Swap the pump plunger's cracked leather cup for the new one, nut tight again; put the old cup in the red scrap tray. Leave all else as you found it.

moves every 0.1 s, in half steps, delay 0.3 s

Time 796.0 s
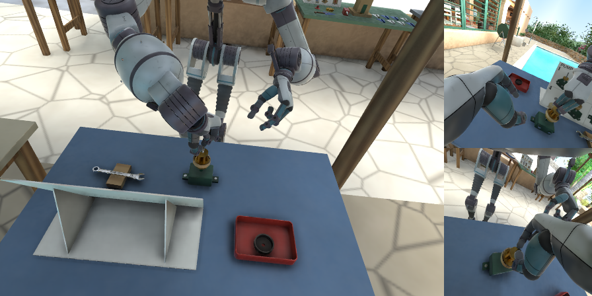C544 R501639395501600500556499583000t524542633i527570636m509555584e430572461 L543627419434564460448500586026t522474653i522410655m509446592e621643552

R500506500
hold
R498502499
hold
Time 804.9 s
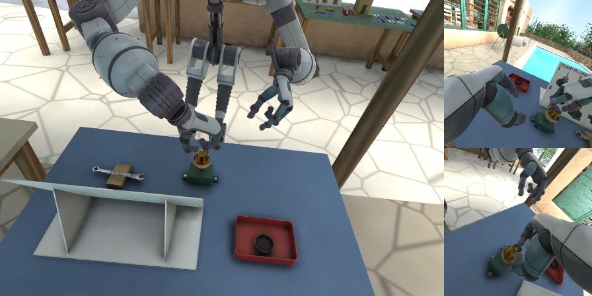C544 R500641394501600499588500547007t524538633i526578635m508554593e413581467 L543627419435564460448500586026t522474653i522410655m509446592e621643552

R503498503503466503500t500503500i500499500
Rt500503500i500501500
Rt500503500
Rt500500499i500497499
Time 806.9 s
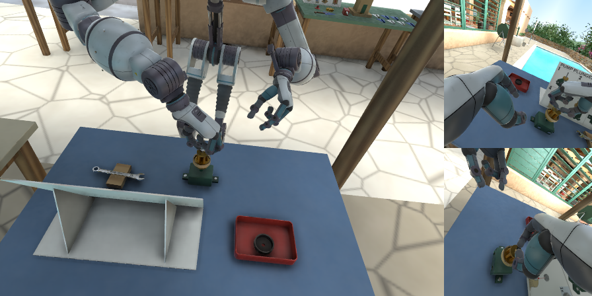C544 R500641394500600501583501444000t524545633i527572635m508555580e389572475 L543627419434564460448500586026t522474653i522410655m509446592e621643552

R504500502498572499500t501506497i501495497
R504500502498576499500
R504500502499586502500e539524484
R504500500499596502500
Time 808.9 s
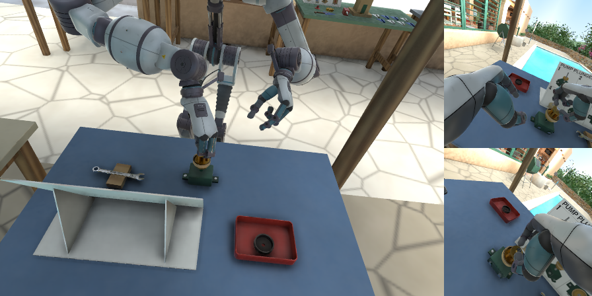C544 R500640394498600500547501412007t524539634i526578635m508555591e389573475 L543627419434564460448500586026t522474653i522410655m509446592e621643552

R499500497502436496500
R501498498502436496500
R503500499501436498500
R503502499503436499500
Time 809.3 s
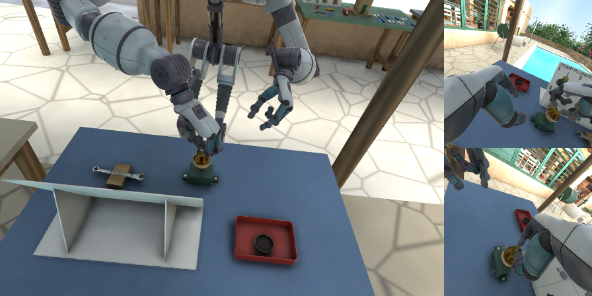C544 R500641394499600500586500449007t524539634i526578635m508555592e388570475 L543627419434564460448500586026t522474653i522410655m509446592e621643552

R501504498503430499500e557564490
R500502500502420501500e577568483
R501508503502410501500
R503502499502402501500
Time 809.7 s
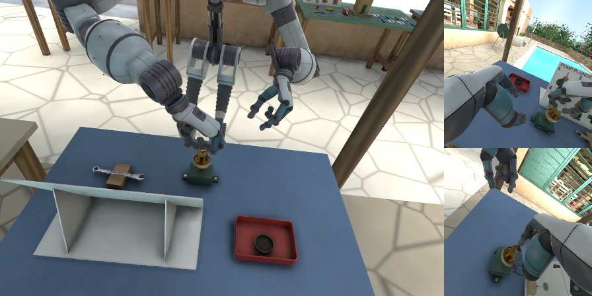C544 R500640394500600499599500488007t524539634i526578635m508555592e395578474 L543627419434564460448500586026t522474653i522410655m509446592e621643552

R504500500504396502500t500502499i500498500
R506500502503398503500t501505499i501495500e633462455
R507500505501410503500e616452463
R504498502501446503500t500504500i500495500e573462477
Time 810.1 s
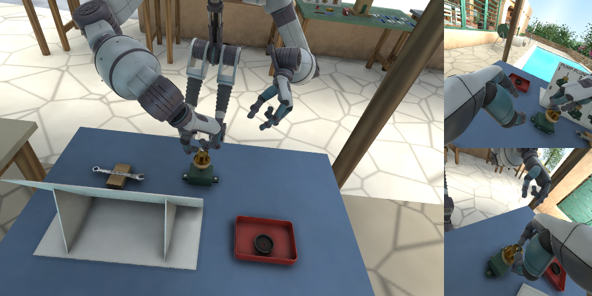C544 R500641394501600499585499553007t524539634i526578635m508555592e416582467 L543627419435564460448500586026t522474653i522410655m509446592e621643552

Ri500496500
R497500501t500502500
R497500501501498503500t500498500i500499499
R500500500t501500499i501497498m500500499
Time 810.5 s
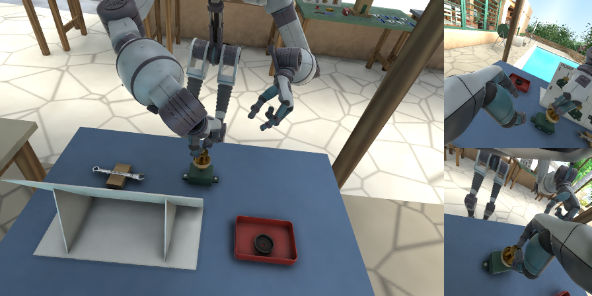C544 R501641394501600500556500583000t524544633i527573636m508555592e431575462 L543627419434564460448500586026t522474653i522410655m509446592e621643552

Rt500503498i501494497m500500496
Rt500505497i501493496
Rt500505498i501494497m500500496
R498500499500520500500t500506498i501493497m500500496
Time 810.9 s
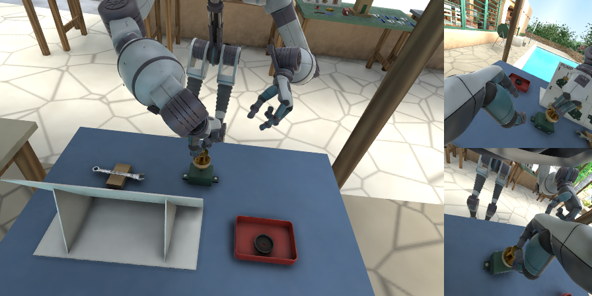C544 R501641394500600500555500584000t524544633i527572635m509555590e432575462 L543627419434564460448500586026t522474653i522410655m509446592e621643552

R499500497500550500500t501506498m500500496
R499500497498578499500m500500496
R497500497498598499500m500500496e377526538
R496500498499602497500
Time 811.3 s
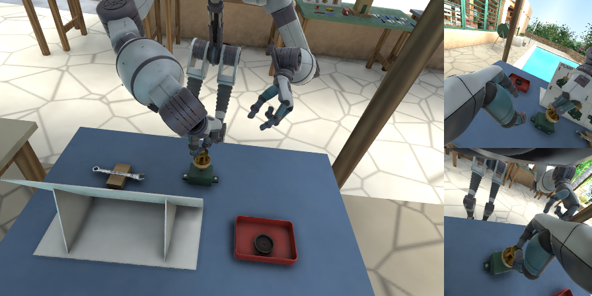C544 R501641394499600500567500574000t524544633i527572636m509555586e426576463 L543627419434564460448500586026t522474653i522410655m509446592e621643552

R496500498500598496500m500500496e386504542
R498500499498592495500t500505497e400484535
R498500499498582495500m500501497
R498500499498572495500i501494497
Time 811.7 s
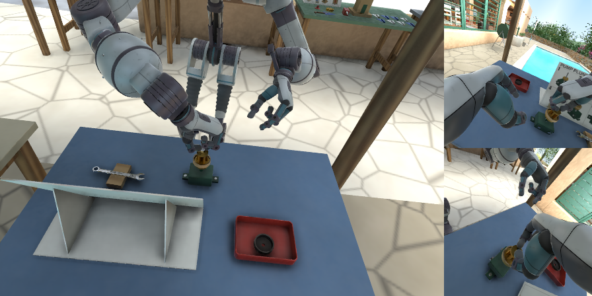C544 R501641394498600500599502514000t525544633i527572636m509555581e403580470 L543627419434564460448500586026t522474653i522410655m509446592e621643552

R498498499499568497500
R498498499499568497500e466498518
R498498499499568497500
R499500502499566497500
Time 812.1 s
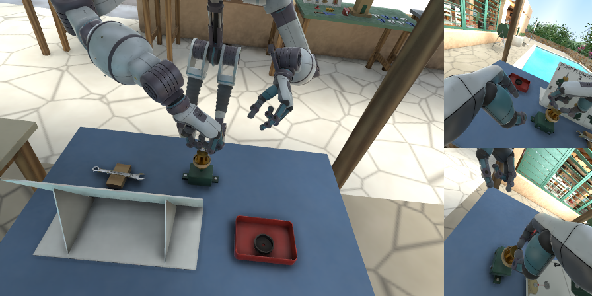C544 R501641394499600501592501460000t525544633i527571636m509556578e390575475 L543627419434564460448500586026t522474653i522410655m509446592e621643552

R499500502498568499500
R500500500498572499500
R500500500499576502500
R500500500499584502500t500505498
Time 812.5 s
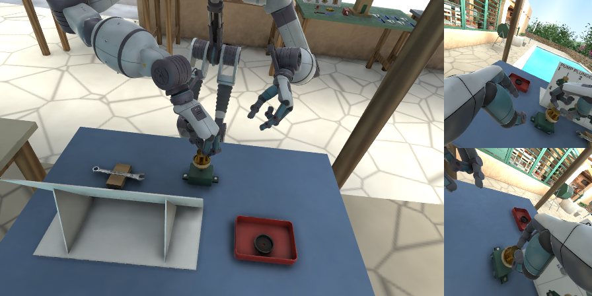C544 R500641394500600501562501422000t524544633i527571636m509556578e387576477 L543627419434564460448500586026t522474653i522410655m509446592e621643552

R502500501499596502500
R502500501499604502500e577530473
R502500501499606502500i501495498
R502500501498590504500t500502499i500498499e588522473
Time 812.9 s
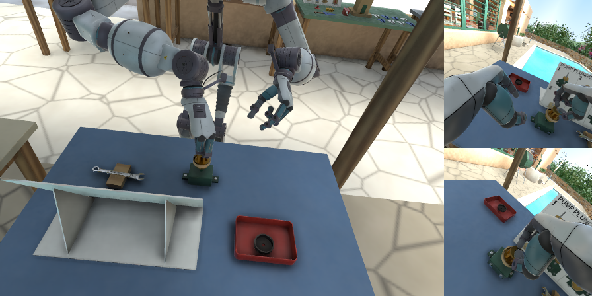C544 R500641394501600501506501400000t524543633i527571636m509556578e395583475 L543627419434564460448500586026t522474653i522410655m509446592e621643552

R504500502500566504500t501500500i500501500
R501500503500532504500
R501498503501504503500t501499500i500502500
R499498502501466503500t500498500
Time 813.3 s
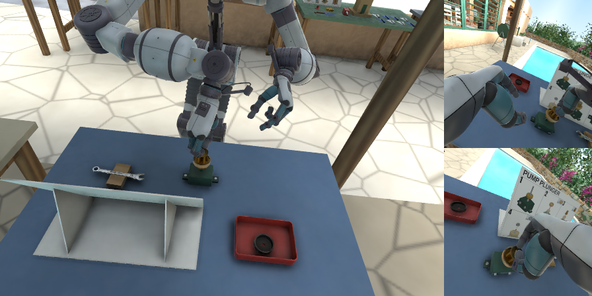C544 R500641394502600500446501416000t523543633i527571636m509556578e410588470 L543627419434564460448500586026t522474653i522410655m509446592e621643552

R500498500501432503500t499496500i499505500m500499503e435472513
R498498499499406502500t500495500i499506500m500499507
R496498500501392498500t500497500m500500507e404466530
R496500500501394498500m500500507
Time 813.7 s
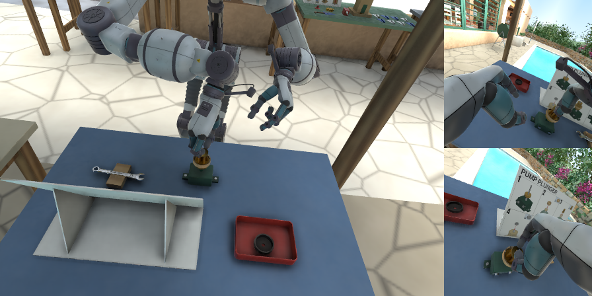C544 R501641394500600500463500407003t524541633i527573636m509556579e406586471 L543627419434564460448500586026t522474653i522410655m509446592e621643552

R498498499500406496500m500500507e435456520
R500500500502414496500m500499506
R501498498502422496500m500499504e472460505
R501500498502430496500m500500502
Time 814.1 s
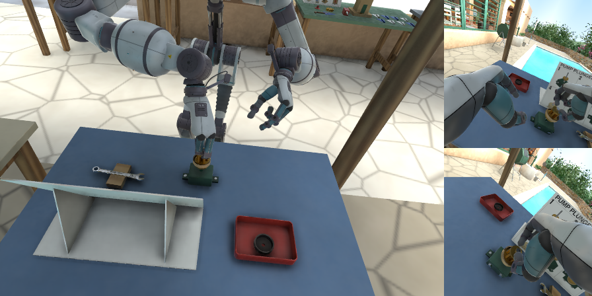C544 R500641395498600500534500406008t524538633i526578636m509555588e390578476 L543627419434564460448500586026t522474653i522410655m509446592e621643552

R501498498502434496500
R499498497502434496500
R501500498502434496500
R500502500503436499500
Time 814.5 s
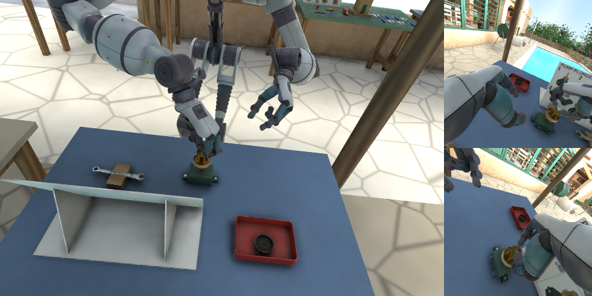C544 R500641394498600500576501435008t524538633i526579636m509554592e387572476 L543627419434564460448500586026t522474653i522410655m509446592e621643552

R502502501503434499500
R503500499503426499500e559546484
R503504499502416501500
R502506501502408501500
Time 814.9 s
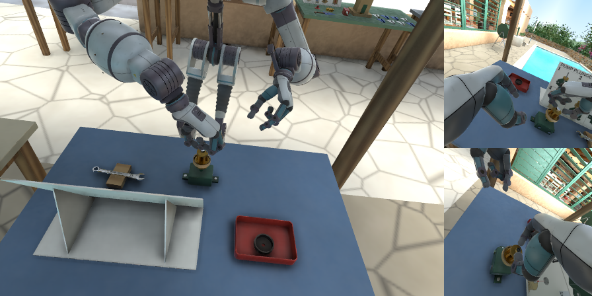C544 R500641394499600499597500477008t524538633i526579636m509554592e392576474 L543627419434564460448500586026t522474653i522410655m509446592e621643552

R503500499502400501500
R506500502504396502500t500503500i500497500e629474454
R507500503501398503500t500505500i501494500
R506498502501416503500e614458469
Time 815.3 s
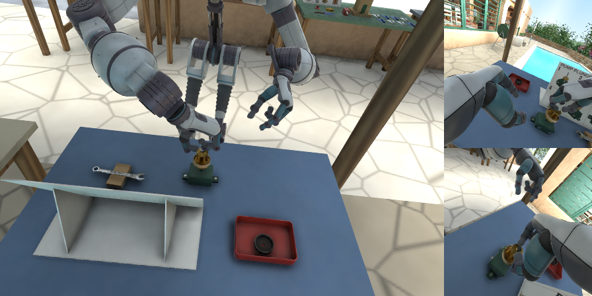C544 R500641394501600499592500540008t524538633i526579636m509554592e410581468 L543627419435564460448500586026t522474653i522410655m509446592e621643552

R504498502503454503500t500503500i501494500
Rt500503500
R499504502501498503500i500499500
Rt500499500i500498499
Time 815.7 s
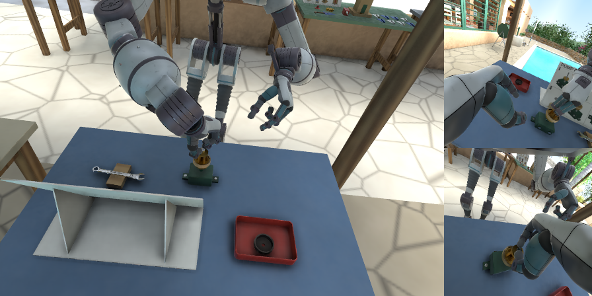C544 R501641394501600500556500583001t524543634i527573636m509554592e431574462 L543627419434564460448500586026t522474653i522410655m509446592e621643552

R498500499499510502500t501501498i501496497m500500499
R498500499500540500500t501502498i501495497m500500496
R499500497500570500500t500504498i501493497e408518521
R495500498500592500500m500500496
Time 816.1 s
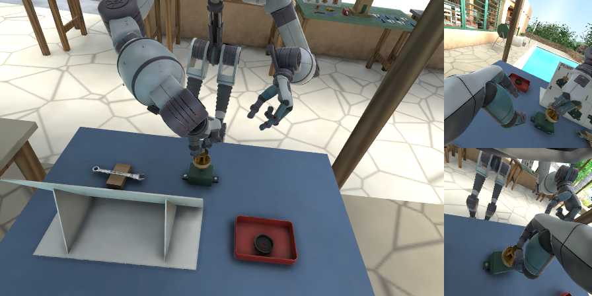C544 R501641394499600500560501580000t524544633i527572636m509555592e431575462 L543627419434564460448500586026t522474653i522410655m509446592e621643552

R494500498499602497500t500505498i501493497m500500496e371518540
R495500498498600495500m500500496
R496498498498594495500t501506497m500500496e394486539
R496498498500584496500t501505498m500500496
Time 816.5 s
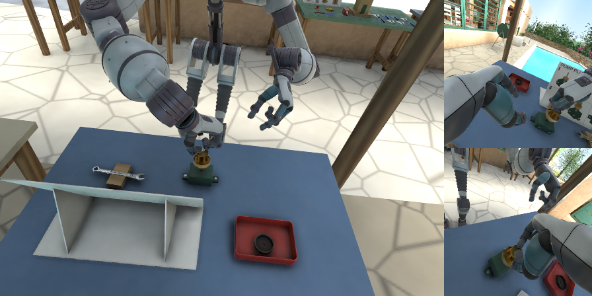C544 R501641394498600500596502527000t524544633i527572636m509555586e410578467 L543627419434564460448500586026t522474653i522410655m509446592e621643552

R498498499499574497500m500500496e436468522
R498498499497568497500t500504498m500500496
R497498501497566497500m500501497e460486517
R497500501499566497500i501494497m500501498e473524523
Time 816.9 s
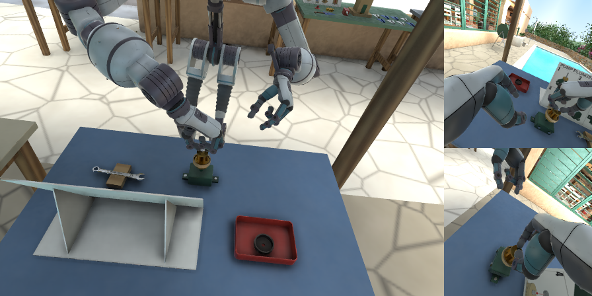C544 R501641394498600501595502470000t524544633i527571636m509555581e393574473 L543627419434564460448500586026t522474653i522410655m509446592e621643552

R497500501499566497500e484546521
R499500502498568499500t500504498
R499500502498572499500
R499500502498576499500
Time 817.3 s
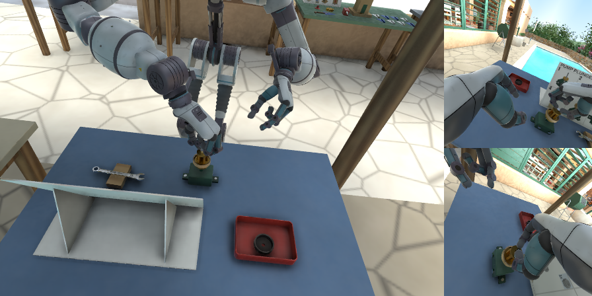C544 R501641394500600501575501434000t524543633i527571636m509556579e388576477 L543627419434564460448500586026t522474653i522410655m509446592e621643552

R499500502498584499500
R499500502499594502500e554530482
R502500501499604502500
R502500501499608502500e592528468
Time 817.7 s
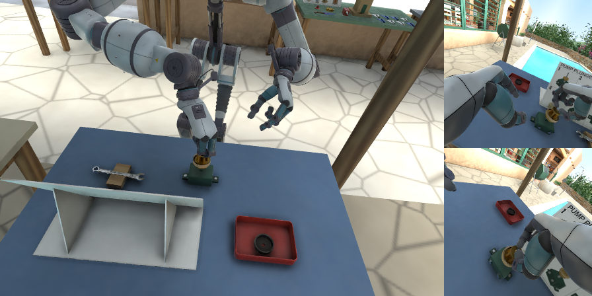C544 R500641394501600501529500404000t524543633i527571636m509556579e391582477 L543627419434564460448500586026t522474653i522410655m509446592e621643552

R504500502499598502500t501502499i501498499
R504500502498574504500t500501500i500501500
R504500502500542504500t501500500
R501500503500512504500t500499500i499502500
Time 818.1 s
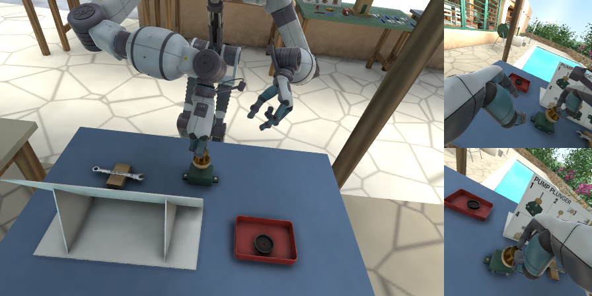C544 R500641394502600500458501409000t523543633i527571636m509556579e406589472 L543627419434564460448500586026t522474653i522410655m509446592e621643552

R499498502501480503500e482484501
R497496501499442502500t500498500i500502500
R498496499500412500500t500495500i499505500m500500501e414470522
R497500501500394500500i499506500m500499507
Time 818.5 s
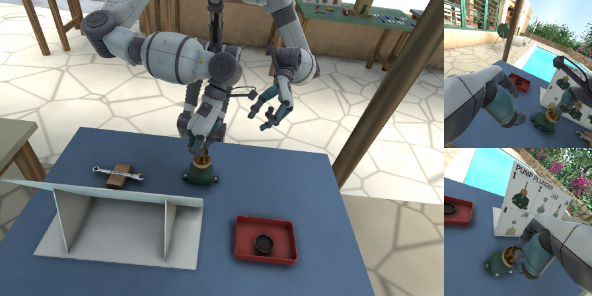C544 R501641394500600500452500412002t524542633i527573636m509556579e411590471 L543627419434564460448500586026t522474653i522410655m509446592e621643552

R496498498501394498500t500498500m500500507e413468530
R498498499502402496500i500502499m500500507e429460522
R499496497502410496500i500500499m500500507e447450512
R500500500502420496500m500499506
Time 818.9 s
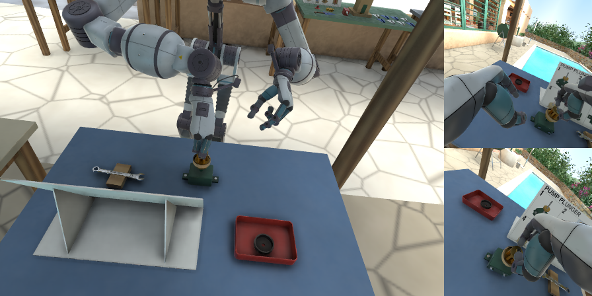C544 R500641395498600500513501401008t524538633i526578636m509555584e394583475 L543627419434564460448500586026t522474653i522410655m509446592e621643552

R499498497500428496500m500499505
R501498498502432495500
R499498497502432496500e504492495
R501498498502432496500
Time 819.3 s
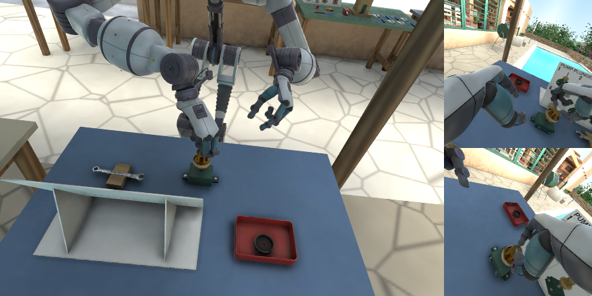C544 R500641395498600500566501425007t524539633i526578635m509554592e387575477 L543627419434564460448500586026t522474653i522410655m509446592e621643552

R501500498501434498500
R503500499503432499500
R503502499503426499500e559544484
R503502499503418499500
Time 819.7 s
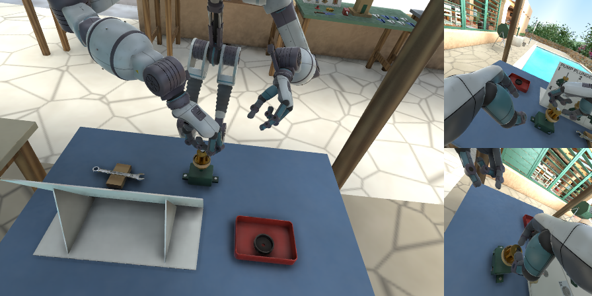C544 R500641394499600499593501464007t524539633i526578635m509554593e390576475 L543627419434564460448500586026t522474653i522410655m509446592e621643552

R502506501502410501500
R503500499502400501500
R504502500502396501500t500502500i500498500
R506500502503398503500t500505500i500495500e634464458
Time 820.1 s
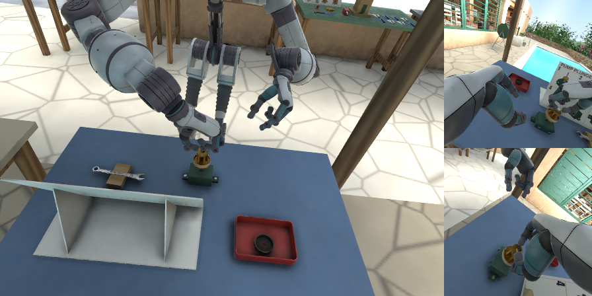C544 R500641394500600499596500529007t524539633i526578635m509554593e404582471 L543627419435564460448500586026t522474653i522410655m509446592e621643552

R505498504503414503500e616454465
R504494502501450503500i500495500
R502498501501482503500t500503500i500496500
hold
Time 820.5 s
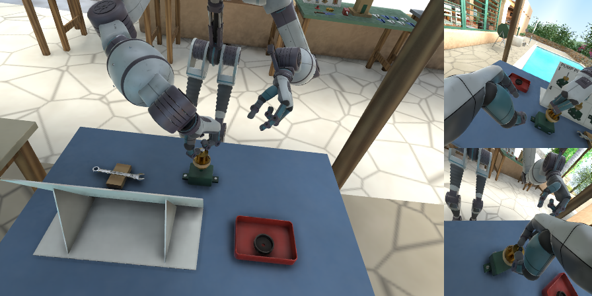C544 R501641394501600500562500579001t524543633i527575635m509554593e428576463 L543627419434564460448500586026t522474653i522410655m509446592e621643552

Rt500498500i500499499
R500502500499510502500t501500499i501497498m500500499
R500502500499536502500t501502498i501495497m500499496
R496502498500566500500t501505497i501493497e415518520
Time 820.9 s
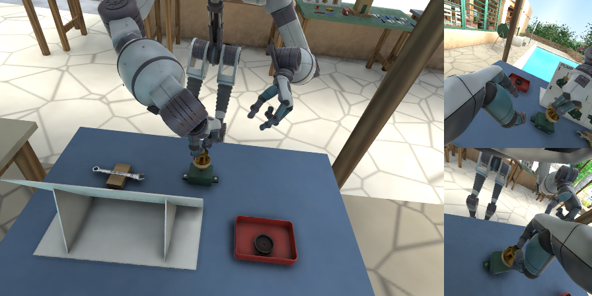C544 R501641394500600500556500583000t524544633i527573636m509554593e432575462 L543627419434564460448500586026t522474653i522410655m509446592e621643552

R494500498501590498500i501494497m500500496
R494500498499602497500t500507497i501493497m500500496e371520540
R496500500499602497500m500500496
R496498500498596495500t500506498m500500496e391490540
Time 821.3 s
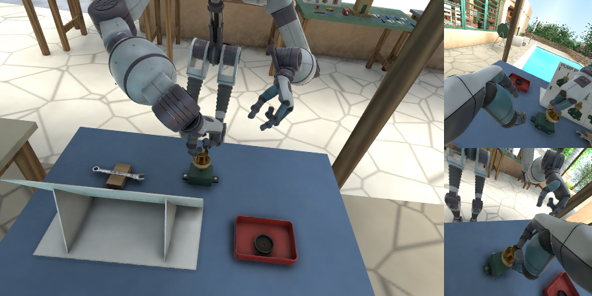C544 R501642394498600500589501546000t524544633i527572635m509554588e417578465 L543627419434564460448500586026t522474653i522410655m509446592e621643552

R497498501498586495500m500500496
R497498501498576495500m500500496e432472525
R497500501500570496500m500500496
R499500502499566497500m500501497e460490517
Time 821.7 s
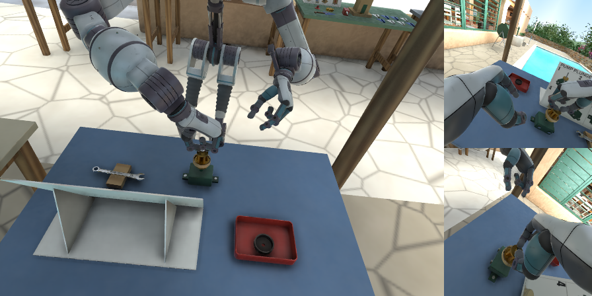C544 R501641394498600500599502489000t524544633i527572636m509554584e396576473 L543627419434564460448500586026t522474653i522410655m509446592e621643552

R499498502498566499500t501505498e471508516
R499498502498566499500m500502499
R499500502498568499500t501504498i501494497
R499500502498572499500m500501499
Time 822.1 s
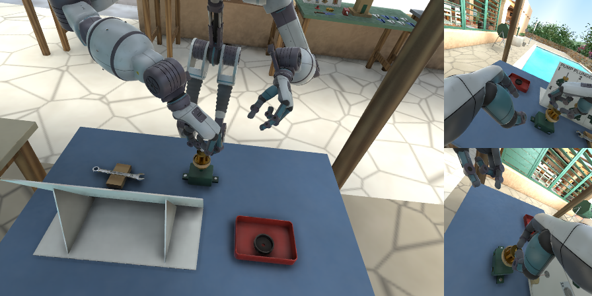C544 R500642394499600501582501443000t524544633i527572636m509554580e388574476 L543627419434564460448500586026t522474653i522410655m509446592e621643552

R501500503498574499500
R502500501498580499500
R502500501497592501500e548528484
R502500501497602501500
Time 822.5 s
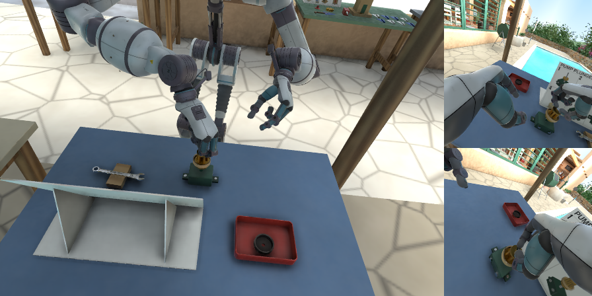C544 R500642394500600501544501410000t524544633i527572636m509556579e389577476 L543627419434564460448500586026t522474653i522410655m509446592e621643552

R504500502499608502500e590526469
R504500502499600502500t500504498i500496498
R504500502498576504500t500501500i500499500
R504500502500546504500t501500500i500501500
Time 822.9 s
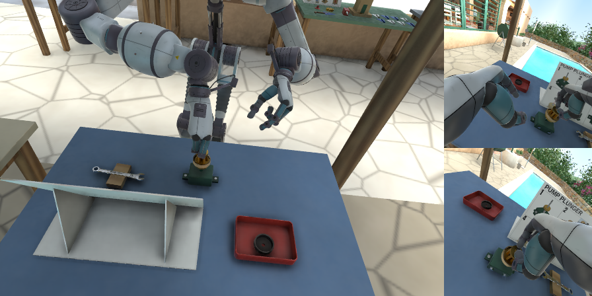C544 R500641394502600501467501406000t524543633i527571636m509556578e401584473 L543627419434564460448500586026t522474653i522410655m509446592e621643552

R504498502500516504500t501499500
R502498501501482503500t501498500i500502500e487486499
R500498500499444502500t500498500
R496496498500416500500t500496500i499505500m500500501e417470520
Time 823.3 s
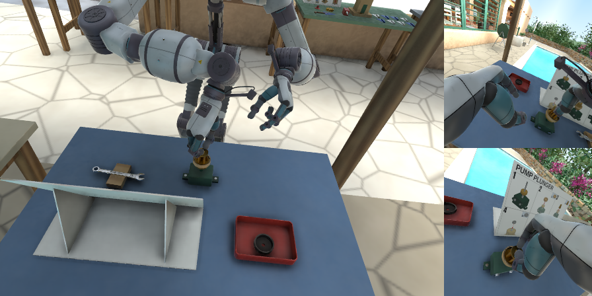C544 R500641395501600500442500418000t524543633i527572636m509556578e412587470 L543627419434564460448500586026t522474653i522410655m509446592e621643552

R496498500500398500500i499505500m500499506
R496496498501394498500m500498509e410466531
R498500499502402496500m500498509e428464525
R499496497500412496500m500500507e448452514
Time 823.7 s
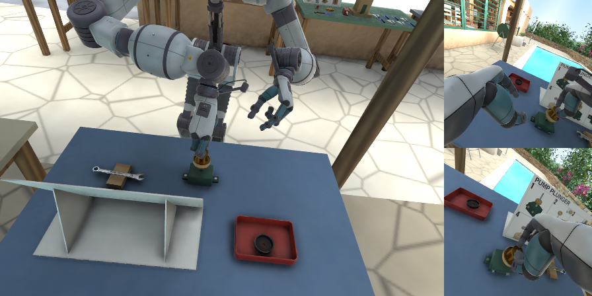C544 R500641394498600500492500400006t524540633i526576636m509555580e399581473 L543627419434564460448500586026t522474653i522410655m509446592e621643552

R500498500500420496500i500500499m500501505
R500498500502428496500m500501504
R499500497502434496500
R500498496502436496500
